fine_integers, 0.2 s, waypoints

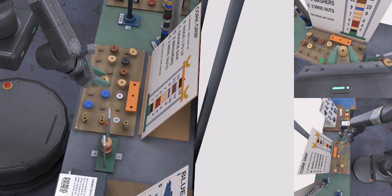R 508 -198 174, 62 34 -71, 48 -88 0, 31. Base. Camera 753 -1185 1402, -6 61 -79, 98 18 7
50840,-19792,17409,-26578,-6824,-10923,3074,0,0,0

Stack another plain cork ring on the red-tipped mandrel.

52417,-24915,19319,-26890,-6188,-11157,2592,19,8,-4
